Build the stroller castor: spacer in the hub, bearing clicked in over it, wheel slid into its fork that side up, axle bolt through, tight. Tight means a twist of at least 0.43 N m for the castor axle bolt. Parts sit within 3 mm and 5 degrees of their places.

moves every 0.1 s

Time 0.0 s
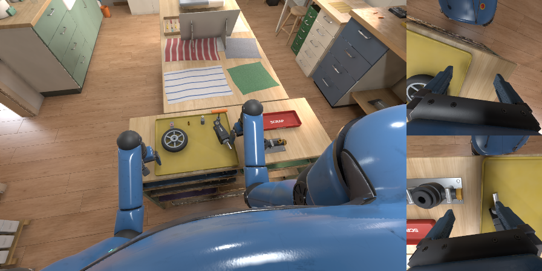C559 R546685354500600500405500470094e546650278 L436685320500600500405500470094e442650244

hold
R500497500 L500497500
R500491500e500491500 L500491500e500491500
R500485500e500484499 L500485500e500484500
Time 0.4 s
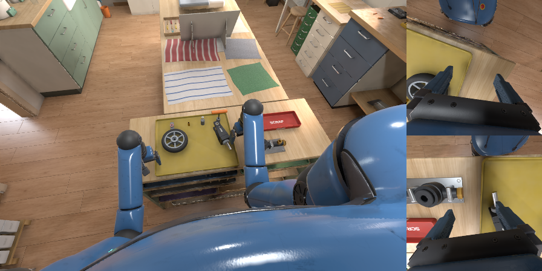C559 R546685354500600500405500470094e546651278 L436685320500600500405500470094e442651244

R500485500e500483499 L500485500e500483499
R500491499e500490499 L500491499e500490499
hold
L500500500
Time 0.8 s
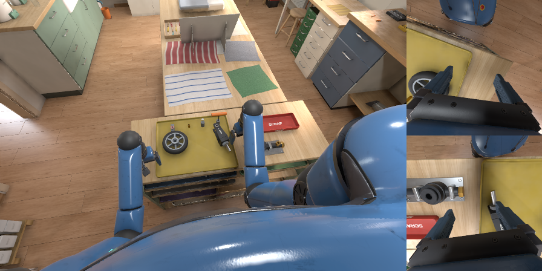C559 R546685354500600500405500470094e546650278 L436685320500600500405500470094e442650244

hold
hold
hold
B500497499
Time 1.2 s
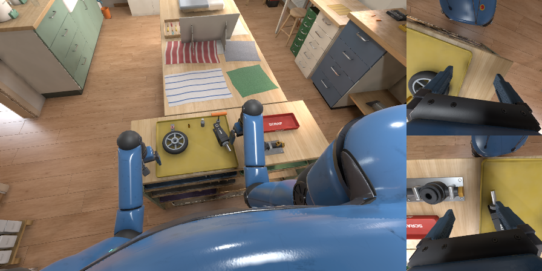C559 R546685354500600500405500470094e546650278 L436685320500600500405500470094e442650244

B501489495
B502477489
B502466484
B503458481
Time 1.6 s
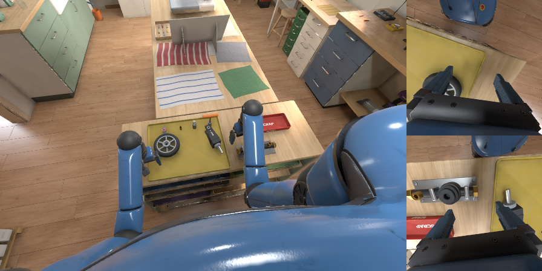C559 R547685355501600500405501470094e545650278 L437685320501600500405501470094e442650243

B503452478
B503447476
B503446476
B504448476
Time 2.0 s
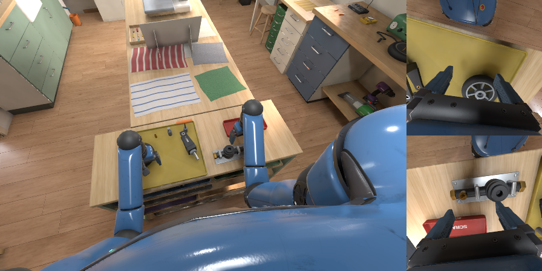C559 R545685354500600500405500470094e542650277 L436685320500600500405500470094e438650242

B503452477
B502457480
B502465484
B502474488
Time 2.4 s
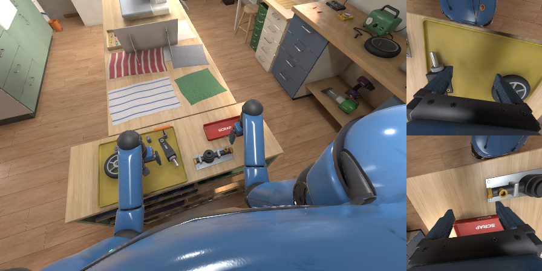C559 R545685354500600500405500470094e545649277 L436685320500600499405499470094e441650243

B502485492
hold
hold
hold
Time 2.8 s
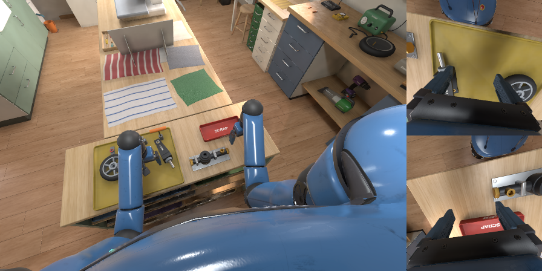C559 R545685354500600500405500470094e545650278 L436685320500600500405500470094e441650243

hold
hold
hold
L495501509500508500460 B500500500
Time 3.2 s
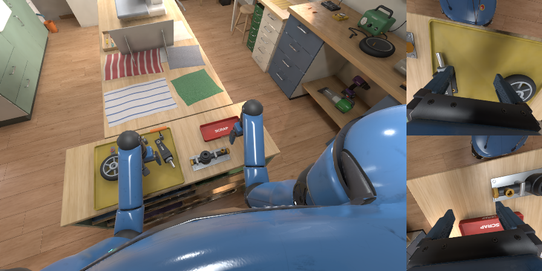C559 R545685354500600500405500470094e545650278 L436685320500600500404500472094e441650244

L484503518500517500460
L474505527500527500460
L467506534500534500500
L465506540500538500500
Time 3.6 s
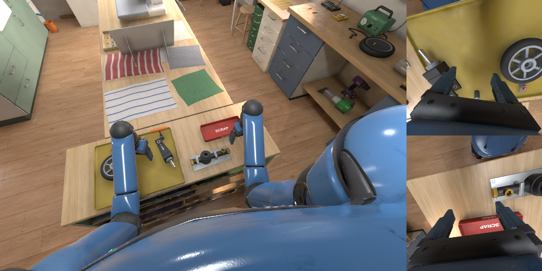C559 R546685354500600500405500470094e547650278 L425688334501600499401501516073e439647255

L466507541501540501460
L467506540501540501469
L467505538500538501500
L470505533501532501500
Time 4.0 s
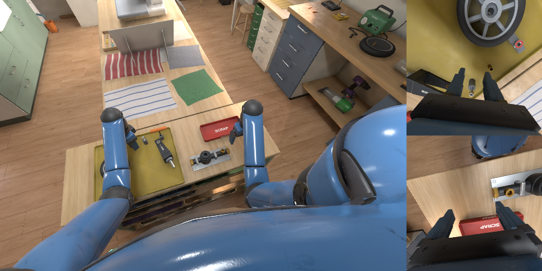C559 R546685354500600500405500470094e545650278 L409691351500600499427501568036e431638272

L476504527501526500500
L483503519501519500500
L490501512501513501500
L496500505
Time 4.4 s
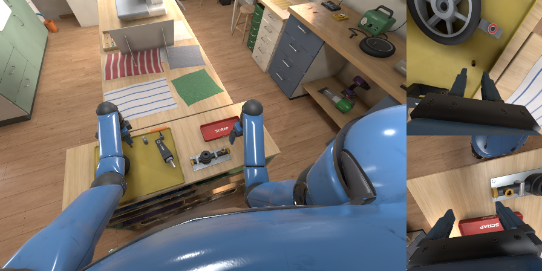C559 R546685354500600500405500470094e546650278 L403692358500600500447500585034e427631281

L499499501500501500500
L500500500500500500500
hold
hold
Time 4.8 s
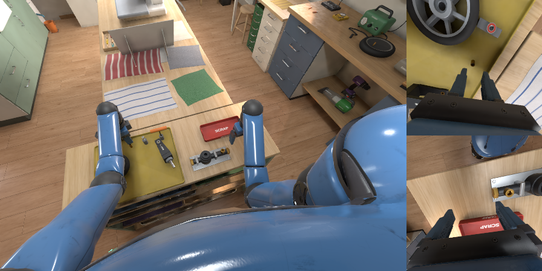C559 R546685354500600500405500470094e546650278 L403692359500600500447500585034e426631282

hold
hold
L498504495
L496510491
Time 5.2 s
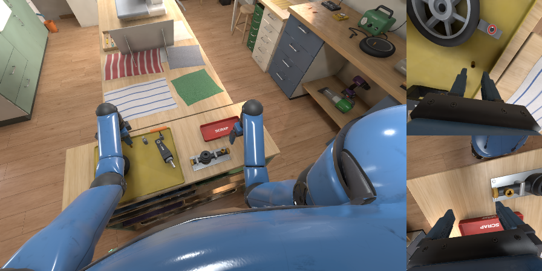C559 R546685354500600500405500470094e546650278 L402694357500600500447500585034e426631281

L496516492
L498520496
L500516499
L500510501500500500466
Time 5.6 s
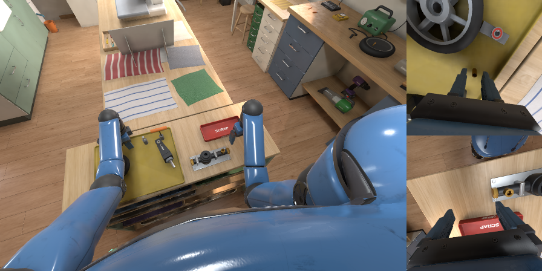C559 R546685354500600500405500470094e546650278 L401701356500600500447500585034e426632280

L500505501
L500502500
hold
hold
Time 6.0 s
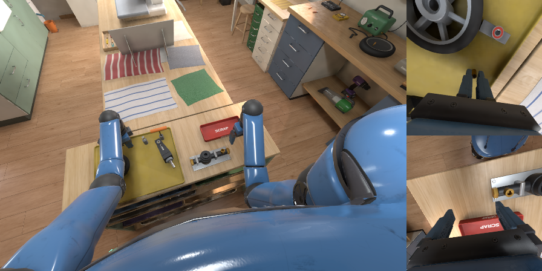C559 R546685354500600500405500470094e546650278 L401702356500600500447500585011e426632281

hold
hold
L501500500
hold
hold
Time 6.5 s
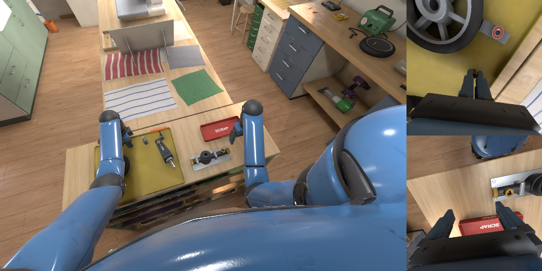C559 R546685354500600500405500470094e546650278 L401702356500600500447500585010e426632281

hold
R490500496501499501460 L500491499
R477500491503498501500 L499481498
R465500485504497502500 L495476488
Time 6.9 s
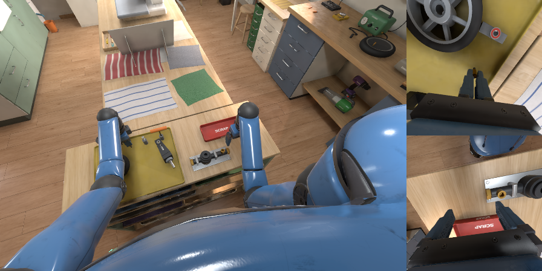C559 R539685351499600503405500468091e545650275 L401697355500600500447500585010e426633279

R457499481505496503500 L491477477
R452499480506495503500 L487484466
R450500479506495503500 L484491459
R449500479506495504500 L484495459
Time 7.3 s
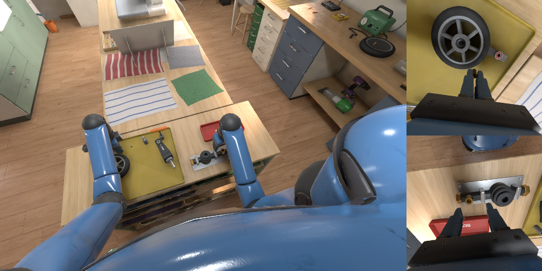C559 R517685343495599511408499461054e544651265 L395690340500600500447500585010e426640269

R449500480506495504500 L485496463
R449500480506495504500 L488497470
R449500480506495504500 L491498476
R449500480506495504500 L493498483
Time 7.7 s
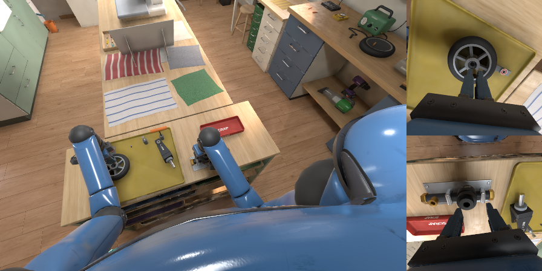C559 R495685334489597520411499454054e546651260 L390689328500600500447500585010e427644259

R449500480506495504500 L495498490
R450500480506495504500 L498499495
R452500481506495503500
R459500484505496503500
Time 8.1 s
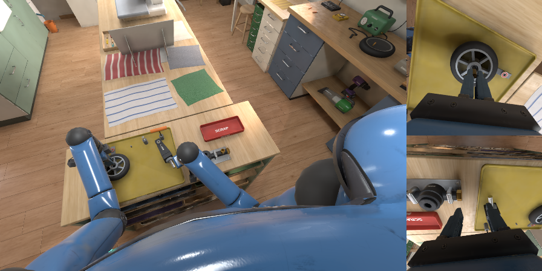C559 R473685325483594528415500448054e545651261 L389689326500600500447500585010e427645257

R467499487504496503500 L500500500
R476499491503497502500
R484500494
R492500497
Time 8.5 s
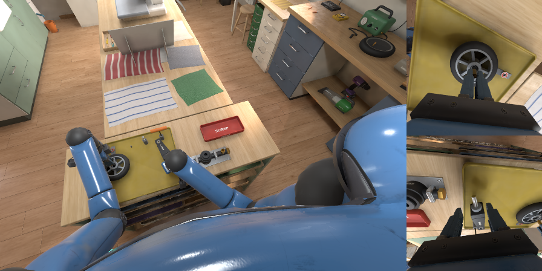C559 R464685322480593531417500445054e542651262 L389689326500600500447500585010e427645257

R498499499500499501500
hold
hold
hold
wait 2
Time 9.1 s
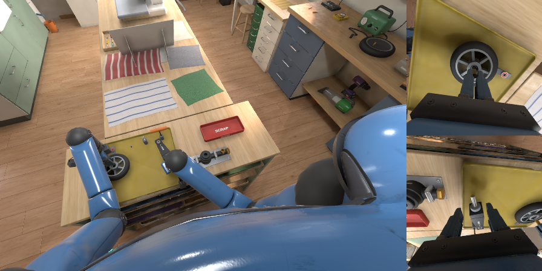C559 R464685322479593531417500444054e542651262 L389689326500600500447500585010e427645257

L501505500
L501510500
L501512500
R500500500 L500511500501500500500
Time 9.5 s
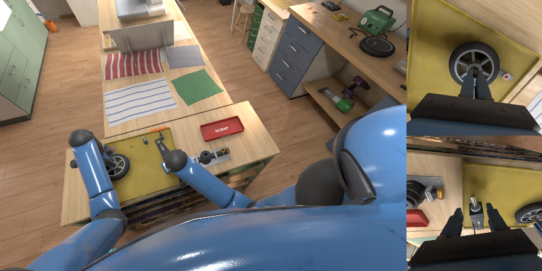C559 R464685322479593531417500444054e542651262 L389692326500600500447500585010e427645256

L500511500
L500509500500500500516
L500506500
hold
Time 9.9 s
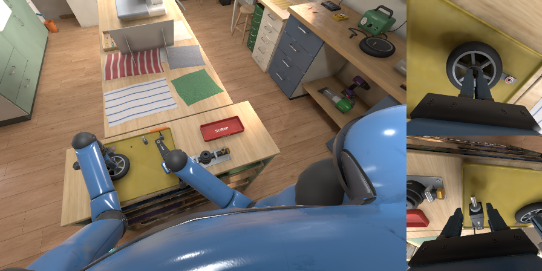C559 R464685322479593531417500444054e542651262 L389697326500600500447500585010e428645256

L500500500
hold
hold
hold
hold
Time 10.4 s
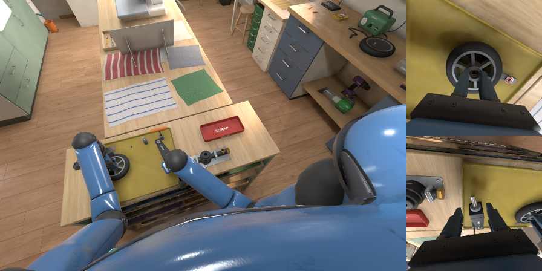C559 R464685322479593531417500444054e542651262 L389697326500600500447500585026e427645256

R499507502500500500484 L498494504500495500500
R497516505 L496489510500488500518
R495522508 L491492520500475500500
R494524509 L486498529500463500500
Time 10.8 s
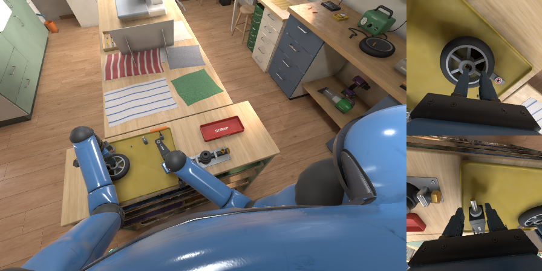C559 R462693324479593531417500444041e541651263 L386694332500600500425500566030e425643261

R494524509 L483500534500458500500
R495522508 L484501533500458500500
R497516505 L487500528501463500500
R498510503501500500462 L490499522501471500500
